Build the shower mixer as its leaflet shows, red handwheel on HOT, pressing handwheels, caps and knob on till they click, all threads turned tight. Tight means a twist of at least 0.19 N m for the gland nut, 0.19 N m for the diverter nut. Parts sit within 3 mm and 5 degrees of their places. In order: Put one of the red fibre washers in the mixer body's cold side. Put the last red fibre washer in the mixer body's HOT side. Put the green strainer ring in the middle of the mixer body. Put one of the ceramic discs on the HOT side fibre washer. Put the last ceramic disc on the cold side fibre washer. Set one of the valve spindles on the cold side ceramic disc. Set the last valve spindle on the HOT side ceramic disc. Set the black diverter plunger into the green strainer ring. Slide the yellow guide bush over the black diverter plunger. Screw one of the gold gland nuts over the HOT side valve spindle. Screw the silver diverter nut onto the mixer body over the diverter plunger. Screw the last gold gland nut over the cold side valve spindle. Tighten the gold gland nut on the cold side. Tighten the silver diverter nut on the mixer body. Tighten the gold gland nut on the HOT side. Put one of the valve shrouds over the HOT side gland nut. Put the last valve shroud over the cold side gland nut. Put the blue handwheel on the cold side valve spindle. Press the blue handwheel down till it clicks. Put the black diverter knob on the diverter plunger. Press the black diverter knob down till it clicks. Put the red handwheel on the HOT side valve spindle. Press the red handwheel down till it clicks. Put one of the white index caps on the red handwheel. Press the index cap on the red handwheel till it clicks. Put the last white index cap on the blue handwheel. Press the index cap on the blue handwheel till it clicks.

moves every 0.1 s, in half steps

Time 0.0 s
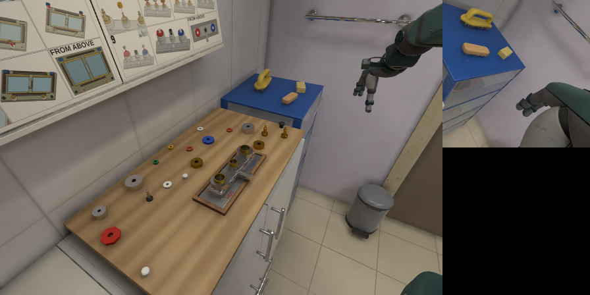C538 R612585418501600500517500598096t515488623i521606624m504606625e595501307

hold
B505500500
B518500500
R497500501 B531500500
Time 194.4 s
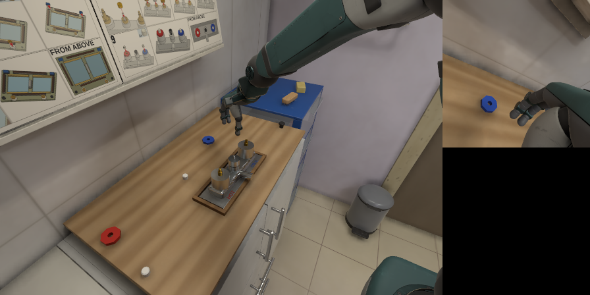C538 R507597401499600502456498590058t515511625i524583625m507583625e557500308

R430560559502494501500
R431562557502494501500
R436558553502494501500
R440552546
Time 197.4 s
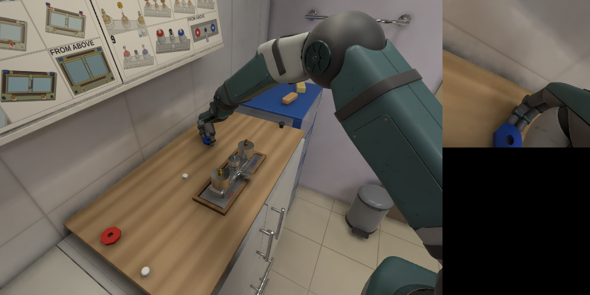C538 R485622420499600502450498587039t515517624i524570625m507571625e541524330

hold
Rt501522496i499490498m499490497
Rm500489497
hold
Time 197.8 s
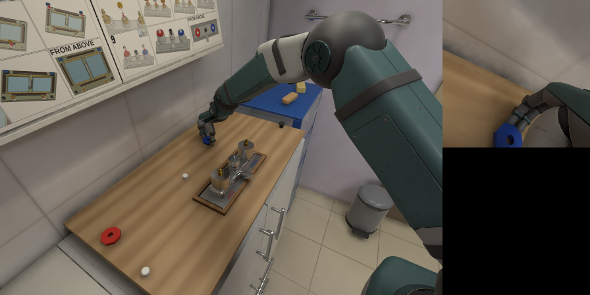C538 R485622420499600502450498587038t515517625i524570625m506571625e541524330

R500500500
R502490497
R509478493t501518496i499492498m500491497
R525464482500502500500t501515497i499493498m500492498
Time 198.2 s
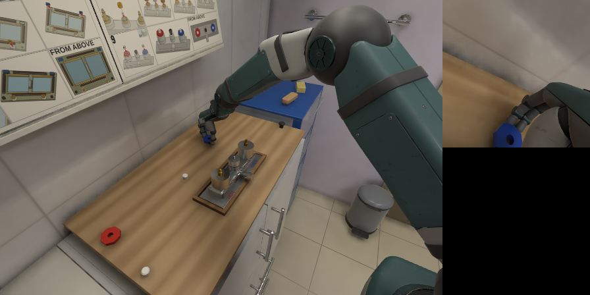C538 R487619419499600502450498587038t515517625i524570625m506571625e542523329

R543456470500504500500
R560446457500506500500
R570438448500506500500t501518497i499492498
R571434442500506500500t501520496i498491498m499491497
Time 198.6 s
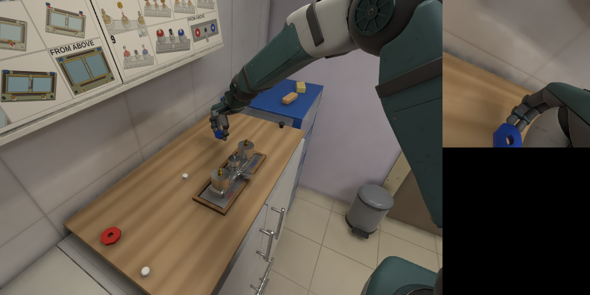C538 R499608410499600503454497589038t515517624i524569625m507571625e549510320

R573434439498506499500t501522496i498490498m499490497
R573434439498508499500
R570434437498508499500
R566438439498506499500
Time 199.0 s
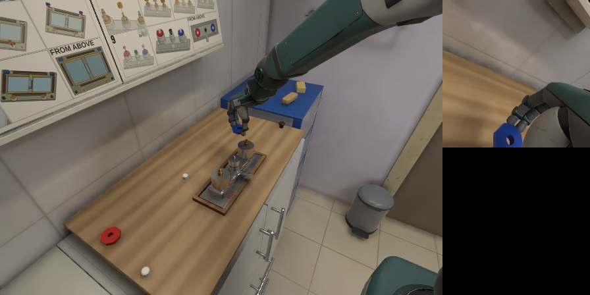C538 R513595397498600503459497591038t515518624i524570625m506571625e559498305

R559448444498506499500
R542474460
R525500478498502499500
R511508490t501518497i499491498m500491497
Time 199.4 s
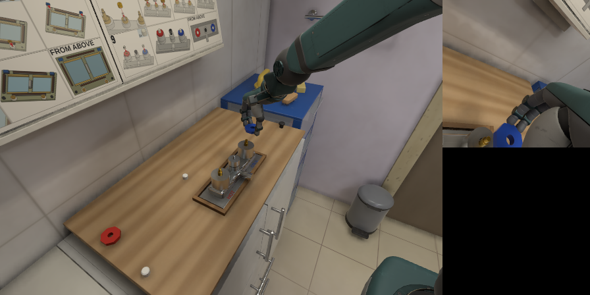C538 R521591390499600502461497592038t515518624i524570625m506571625e565493294

Rt501515497i499493498m500492497
R500500500
hold
R497502501m500493498
R487512502500498500500
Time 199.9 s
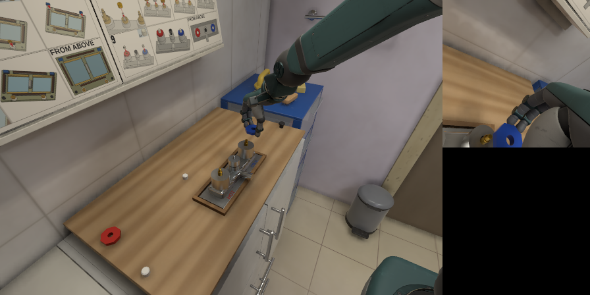C538 R521591390499600502461498592038t515517624i524569625m506571625e565493294

R478526501500496500500
R477542503
R483548501500498500500
R488540500
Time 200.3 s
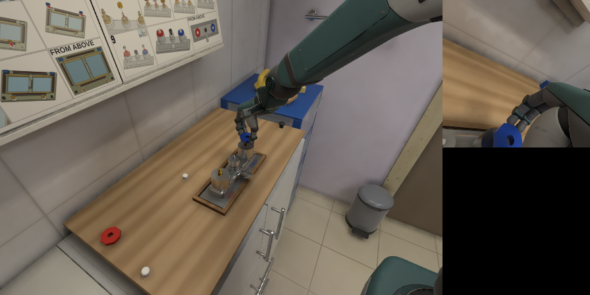C538 R517599390499600502459498591038t515517624i524570625m506571625e562495299

R494526499
hold
hold
R501500498
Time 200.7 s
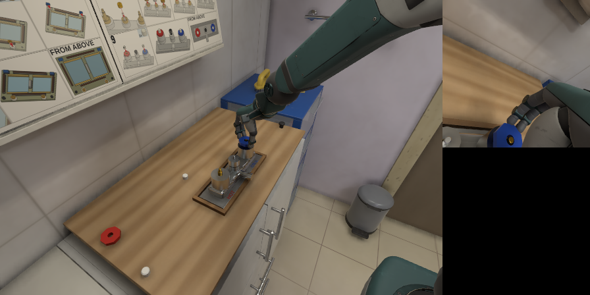C538 R517602390499600502459498591038t515517624i524570625m506571625e561496301

hold
hold
R498504499
R498508499t500512498i500495499m500495498
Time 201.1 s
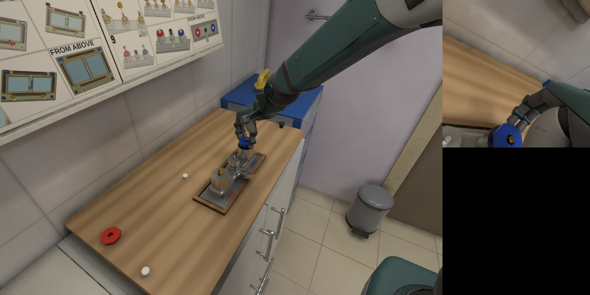C538 R517602390499600502459498591038t515517624i524570625m506571625e561496301

Rt500504500i500498500m500498500
Rt500499500i500501500m500501500
Rt500497500i500503500m500503500
Rt500495500i500505500m500504500
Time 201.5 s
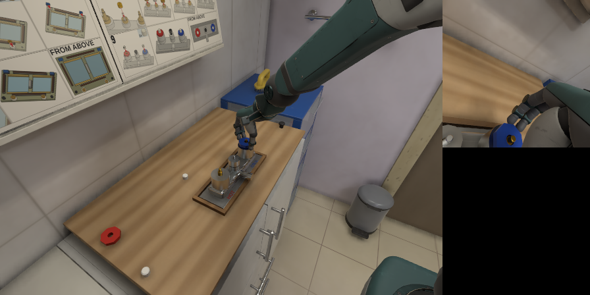C538 R517603390499600502459498591042t515515624i524571625m506573626e561496302

hold
Rt500499500i500505500m500504500
Rt500502500
hold
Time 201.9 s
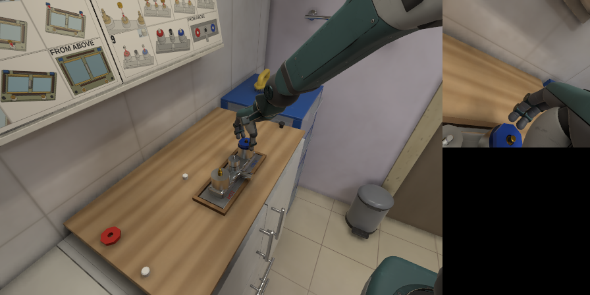C538 R517603390499600502459498591050t515513624i524577625m506578625e561496302

R500492500t500503500
R500486500
R501484498
R503486495
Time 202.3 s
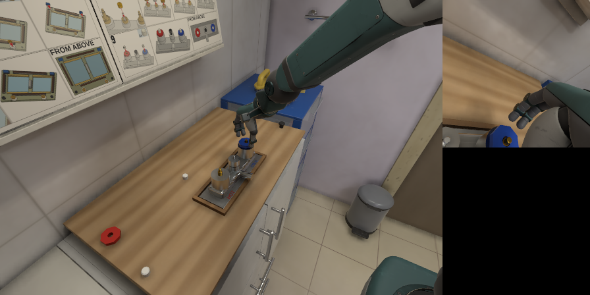C538 R517601390499600502459498591048t515515624i524578625m506578625e562496301

hold
hold
hold
Rt500512500i500488500m500488500
hold
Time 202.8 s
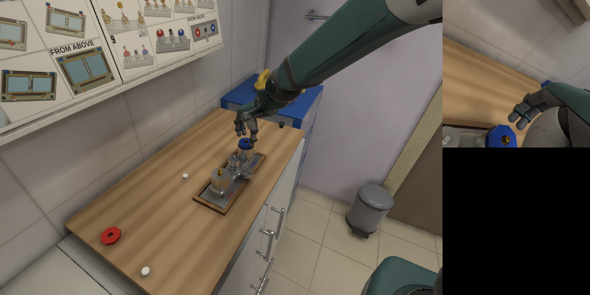C538 R517600390499600502459498591037t515520625i524572626m506572626e562495300

Rt500508500i500492500m500492500
Rt501506499i499497499m500497499
Rt500503500i500498500m500498500
Rt501505499i500497500m500496499
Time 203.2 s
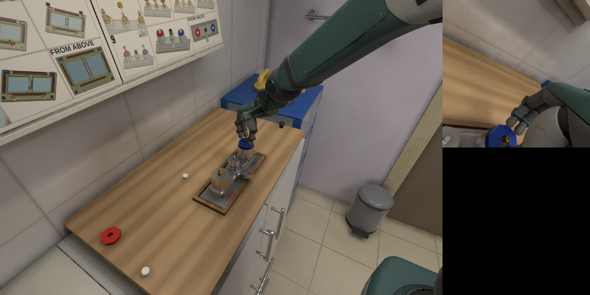C538 R517600390499600502459498591023t515528624i524566625m506566625e562495300

Rt501511497i499493499m500493498
Rt500503499i500499499m500498499
R498502499t499497501i500501500m500502501
R498510499t499494502
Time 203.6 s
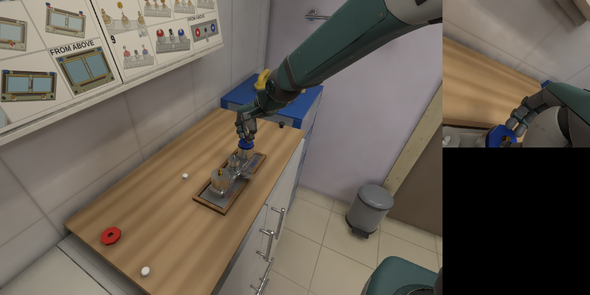C538 R517600390499600502459498591018t515531624i524564625m506564625e562495300

R501516498i500502501
R502520497
R503528495
R501536494t500498500m501501500
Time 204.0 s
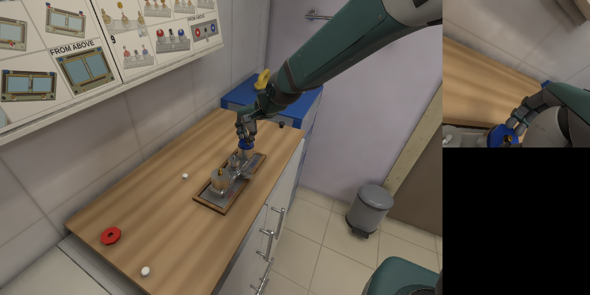C538 R517601390498600503459497591020t515530624i524565625m506565625e562495300

R501538494
hold
R502532497
R501522498t500504500i500497500m500498500
R501508498t501510498i499494499m499495499
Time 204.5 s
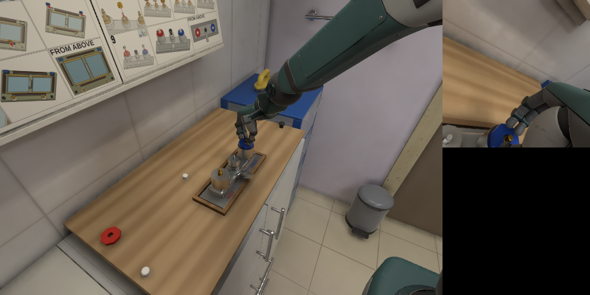C538 R517601390498600503459497591020t515530623i524566625m507565625e562496300

R500492500
R499480502t501506499i500496499m500498499
R498470503t499491502i501505501m500505501
R500478500
